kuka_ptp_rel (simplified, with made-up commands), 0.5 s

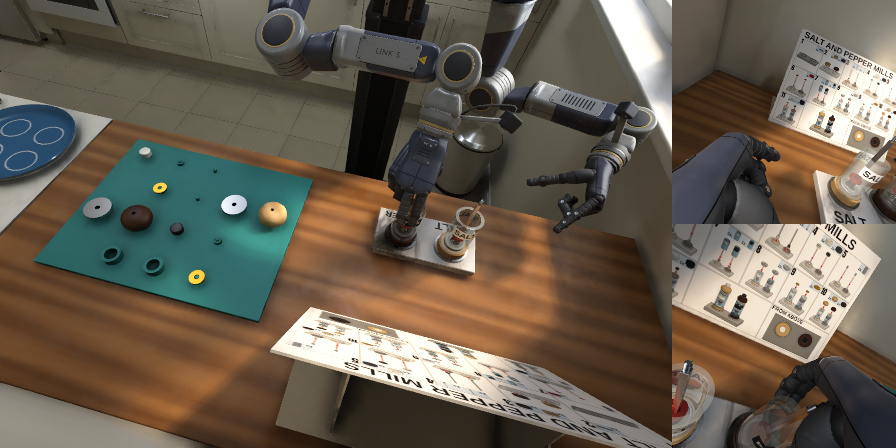R joints -15 63 -71 69 21 -94 90, 505 130 968, 0 5 -100, 97 -26 -1, 45, tips 15 16 125, 24 75 125, 6 77 125, -10 43 56, -22 41 51. L joints 79 15 -18 84 71 -93 -12, 403 391 951, 30 -81 -50, -94 -34 0, 72, tips 15 12 123, 15 -106 124, 6 -44 74, -10 -40 66, -22 -39 59. Torso joints 652. Base. Camera 928 48 1463, -57 -8 -82, -24 97 7

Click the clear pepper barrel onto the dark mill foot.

R: GRIP(69.8)
R: SET_thumb({thumb_x 0.1, thumb_y -20.2, thumb_z 0.7})
R: SET_index({index_x -0.2, index_y 15.7, index_z 0.6})
R: SET_middle({middle_x -0.3, middle_y 17.4, middle_z 0.9})
R: SET_ring({ring_x 0.4, ring_y -1.0, ring_z 4.2})
R: SET_little({little_x -0.5, little_y -0.4, little_z 3.1})
L: GRIP(71.8)
